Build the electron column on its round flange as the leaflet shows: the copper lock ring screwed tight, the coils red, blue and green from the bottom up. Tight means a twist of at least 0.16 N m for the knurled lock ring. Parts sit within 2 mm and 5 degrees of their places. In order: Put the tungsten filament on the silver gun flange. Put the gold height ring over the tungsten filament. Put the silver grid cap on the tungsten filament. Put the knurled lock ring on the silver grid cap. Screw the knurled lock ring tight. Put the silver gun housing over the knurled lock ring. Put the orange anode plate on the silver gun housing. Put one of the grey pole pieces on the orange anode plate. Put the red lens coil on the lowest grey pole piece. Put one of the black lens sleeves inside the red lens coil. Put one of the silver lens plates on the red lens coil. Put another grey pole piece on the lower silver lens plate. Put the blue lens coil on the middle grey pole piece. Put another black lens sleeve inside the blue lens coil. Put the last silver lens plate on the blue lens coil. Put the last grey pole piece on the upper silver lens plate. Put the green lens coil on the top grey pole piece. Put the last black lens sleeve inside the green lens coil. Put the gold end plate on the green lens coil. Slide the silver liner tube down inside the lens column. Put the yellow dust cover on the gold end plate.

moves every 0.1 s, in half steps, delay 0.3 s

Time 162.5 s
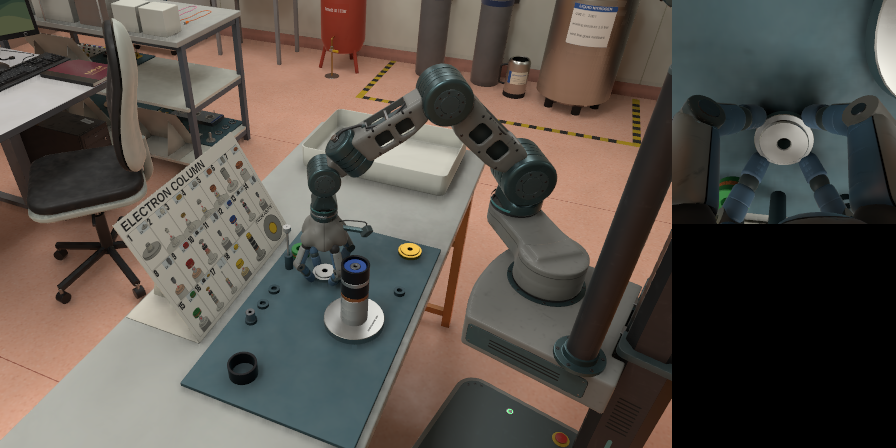C536 R495716496500600500414500449053t500464657i536500657m500536657r465500658e553608501

R502462499
R501432497
R504408494
R504394487
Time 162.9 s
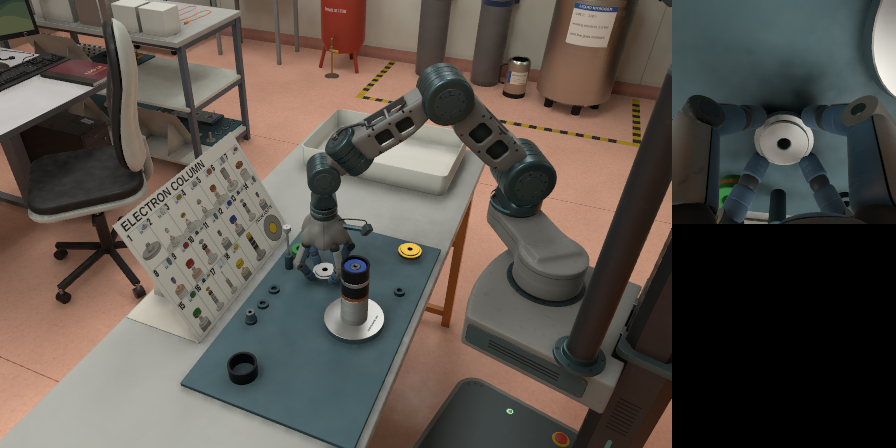C536 R495713496500600500414500449052t500464657i536500657m500536657r465500657e554607501

R508390480
R513390469
R519396459
R525406444
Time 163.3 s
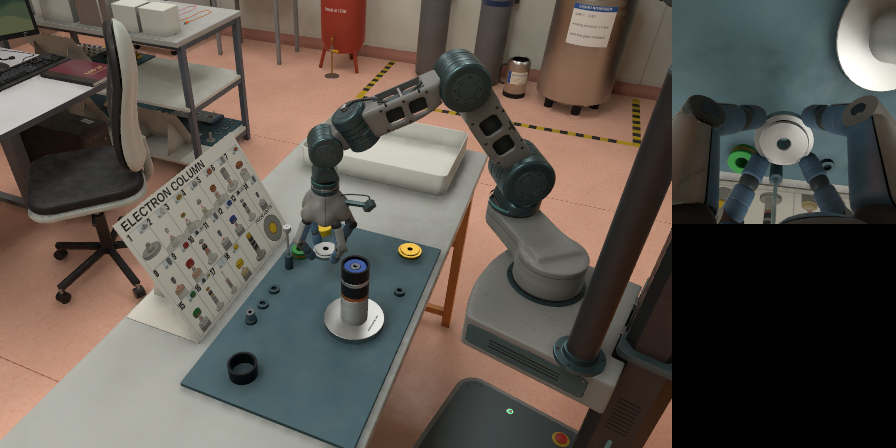C536 R496693494500600500414500449052t500464657i536500657m500535657r465500657e562599500

R530418431
R536436416
R539456406
R543484404
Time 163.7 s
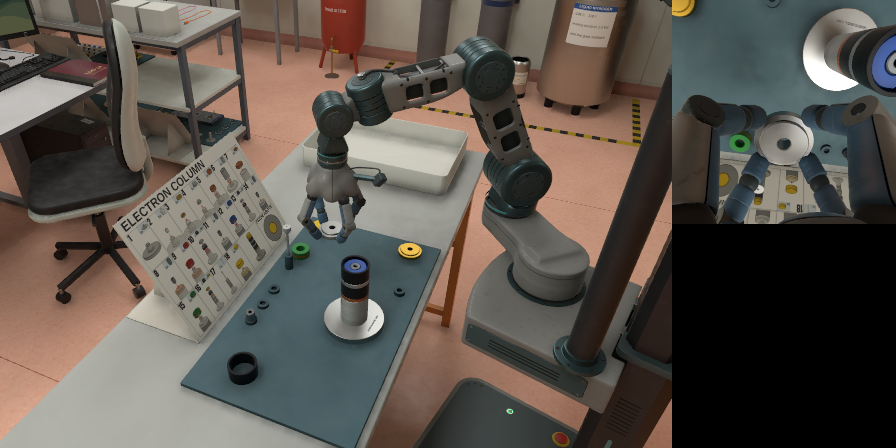C536 R501673483500600500414500449052t500464657i536500657m500535657r465500657e570593498

R539504410
R528520436
R515526463
R506520486e500510496
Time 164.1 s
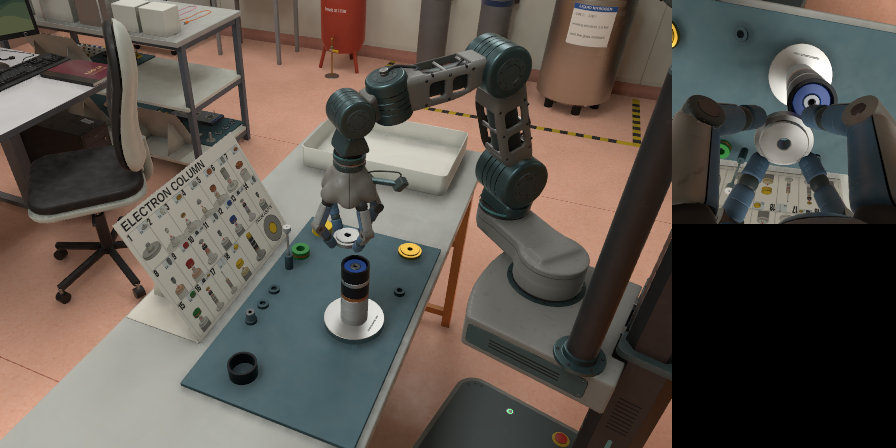C536 R509669464500600501414500449052t500464657i536500657m500535657r465500657e574591493

hold
hold
hold
hold
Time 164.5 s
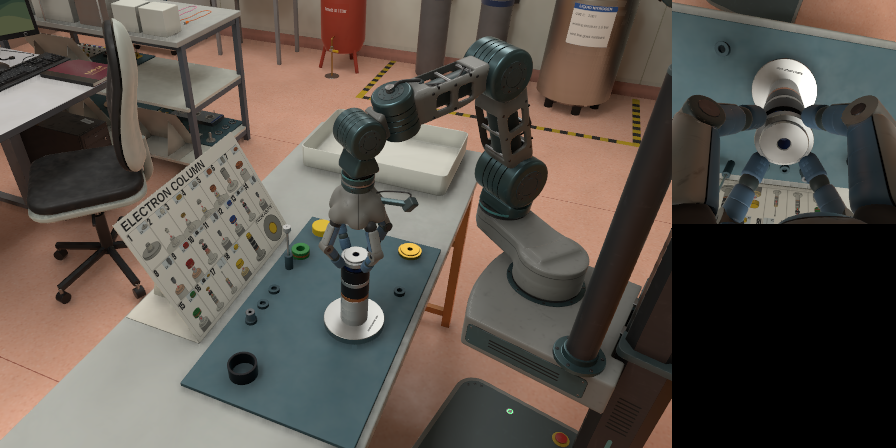C536 R511673459500600500414500449052t500464657i536500657m500535657r465500657e573593491

hold
R500506500
R500514500
R500516500
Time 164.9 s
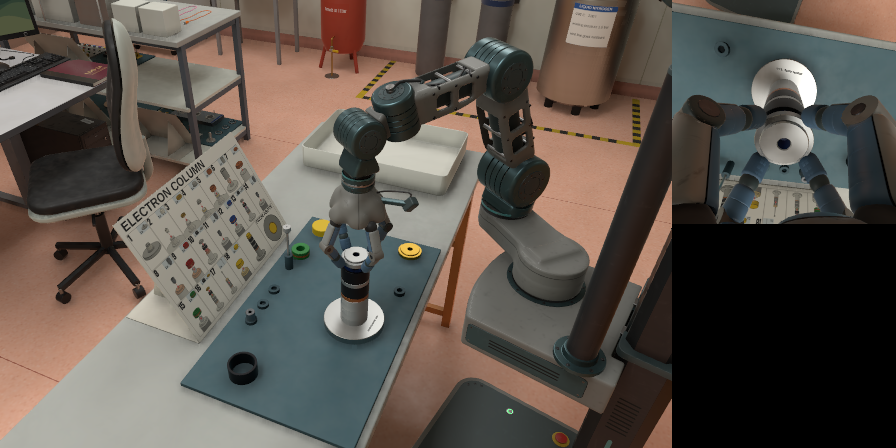C536 R511673459500600500414500449052t500464657i536500657m500535657r465500657e573593491

R501512502
hold
R500500500
R500500500
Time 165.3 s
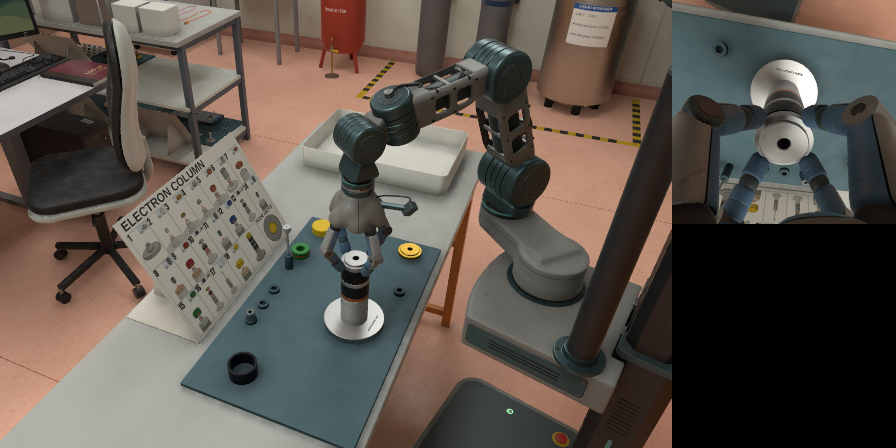C536 R511676459500600500414500449052t500464657i536500657m500535657r465500657e573593491

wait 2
R500502500t500505498i490500497m500491497r510500497
Rt500499500i499500500m500499500r499500500
Rt500498500i502500500m500502500r498500500
Rt500496500i504500500m500504500r496500500
Ri504500500
hold
Ri502500500m500503500r497500500
Rt500499501
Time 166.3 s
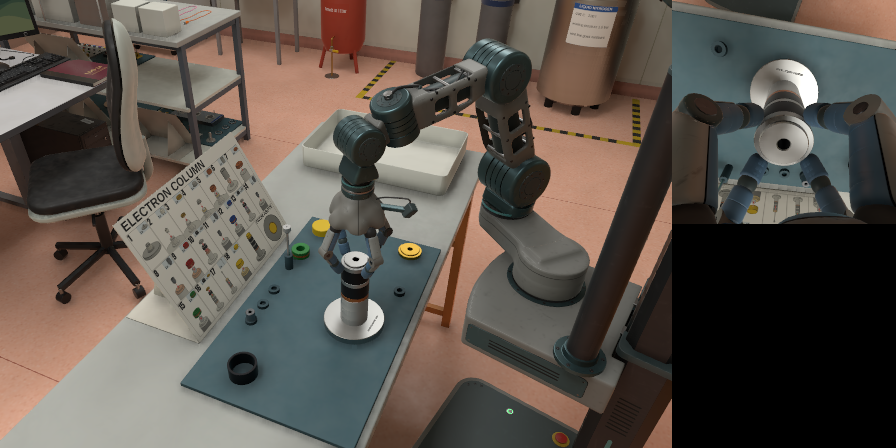C536 R511676459500600500414500449061t500459656i540500657m500539657r460500658e573593491

R500490500i501500500
R500472500t500499501
R496454500t500511500i488500500m500489500r513500500
R487442500t500512500i488500500r513500500
R466450499t500512500i488500500m500489500r513500500
R439474500t500510500i489500500m500489500r506500500
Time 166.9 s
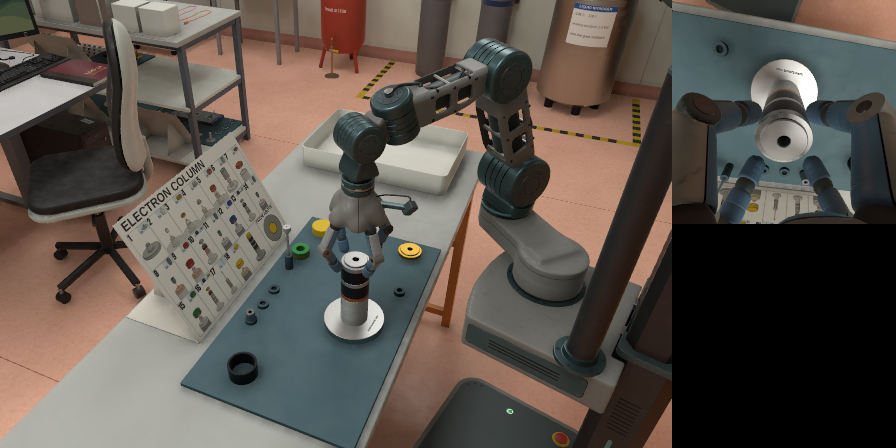C536 R511672459500600500414500449064t500459658i542500657m500542657r458500658e573592492

R420504501t500505500i495500500m500496500r506500500
R406528501t500504500i495500500m500496500r505500500
R403546500t500502499i497500499r503500499
R403556500t500506497i492500496m500492497r508500496
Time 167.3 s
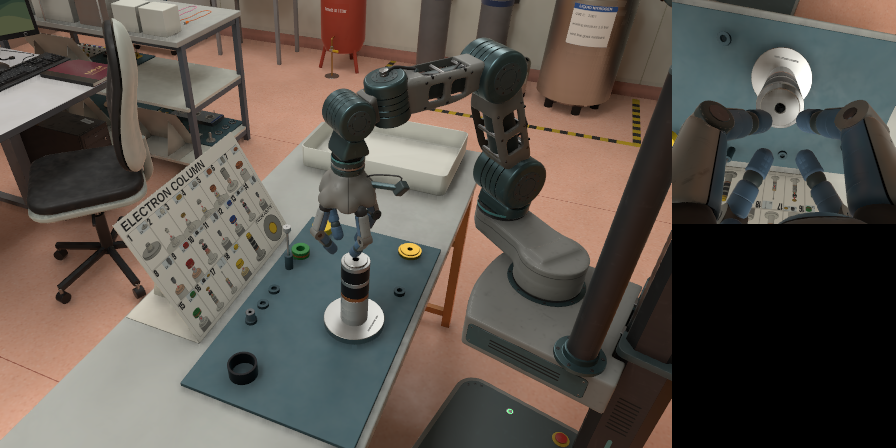C536 R502664459500600500414500449034t500474658i526500658m500527657r472500658e565594489

R408564500t500502499i498500499m500498499r503500499
R412568500t500504499i494500498m500494498r507500498
R415572501t500506498i490500496m500490496r511500496
R417574500t500508497i487500495m500488495r513500494
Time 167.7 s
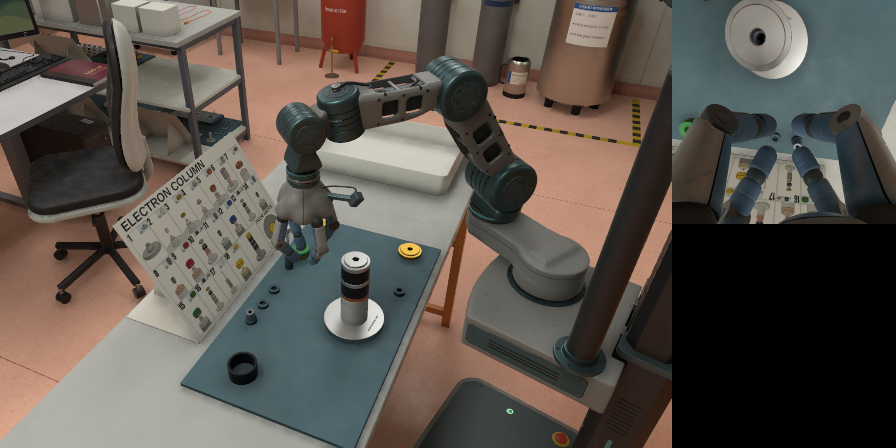C536 R482674459501600500414501449025t500479656i521500656m500523656r479500656e547602484

R424578501t500495502i506500503m500504503r493500503e433564483
R433580501
R449572501
R468558499i505500502
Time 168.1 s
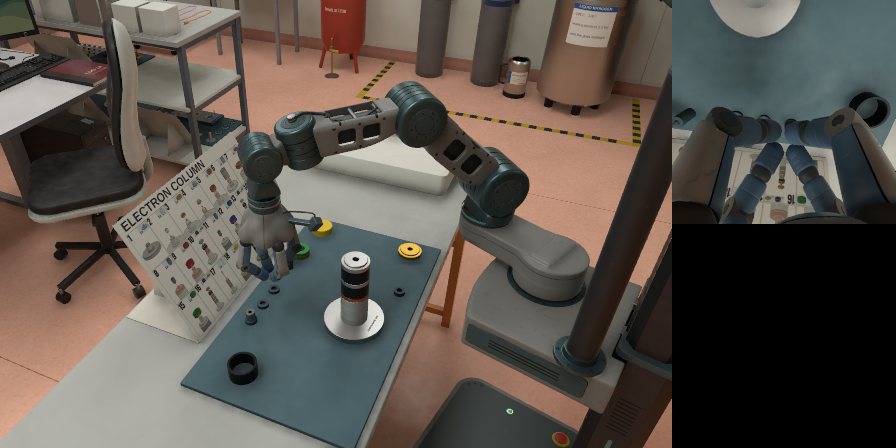C536 R465688459501600500414501449009t500485654i511500652m500514653r489500652e531614479

R486538498
R496516500m500501500
hold
hold
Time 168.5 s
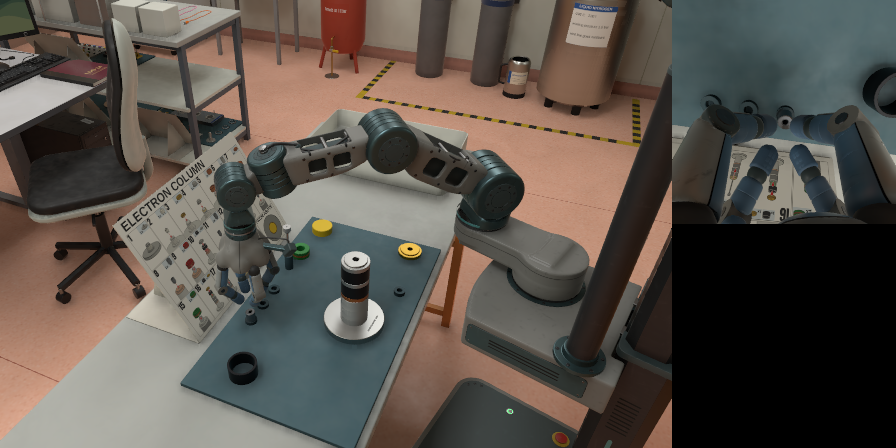C536 R455702459501600500414501449026t500477657i522500657m500522657r477500657e523622477

R501514502
R503528501
R502538499
R502540499t500504500i495500500m500495500r505500500
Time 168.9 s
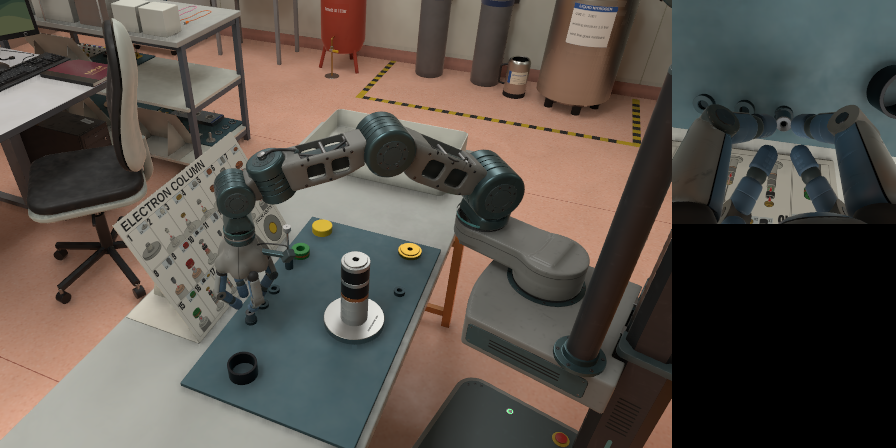C536 R455703460500600500414500449027t500477657i523500657m500523657r477500658e523623477

R500534500
R500524500t500504500i495500500m500495500r505500500
R500512500t500504500i495500500m500495500r505500500
Rt500504500i495500500m500495500r505500500
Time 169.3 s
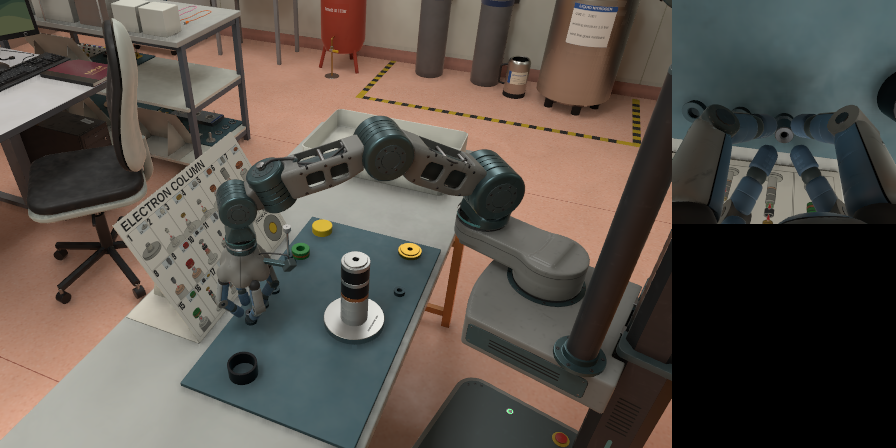C536 R455711460500600500414500449023t500479657i521500658m500521657r479500658e522626477

Rt500500499i498500499m500499499r502500499
Rt500503498i493500496m500493496r507500496
Rt500507496i487500493m500487493r513500493
Rt500509496i484500492m500484492r516500492
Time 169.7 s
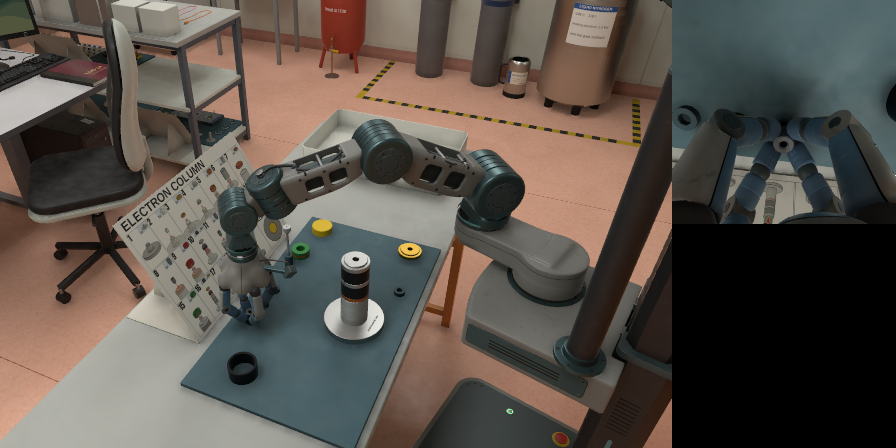C536 R455713460500600500414500449016t500482658i517500659m500517658r482500659e522626477

Ri485500492m500485492r515500492
R500490500
R500474500r515500492
R506450499
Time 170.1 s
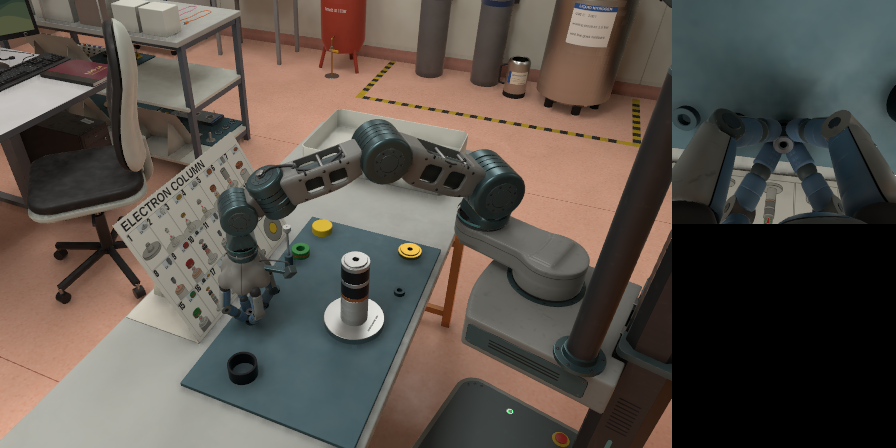C536 R455713460500600500414500449014t500483656i516500657m500516657r484500657e522626477

R518426500
R534410501
R552408500
R565412500e564446519
